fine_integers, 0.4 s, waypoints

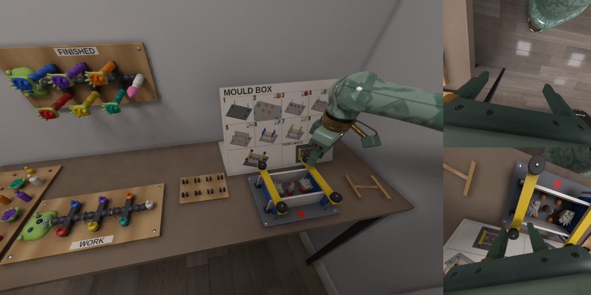R 451 -383 115, 1 0 -100, -44 90 0, 41. L 251 436 35, 1 -1 -100, -99 13 -1, 110. Base. Head -14 43. Camera 189 -21 480, 71 -18 -68, -25 -97 0
45124,-38320,11513,-7016,30545,-11,4056,25122,43610,3490,20662,-23661,303,11000,0,0,0,-2491,7504

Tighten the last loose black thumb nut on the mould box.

41427,-38014,11422,-20012,24100,29,4056,25139,43622,3460,20661,-23659,306,11000,-10,6,0,-2499,7505
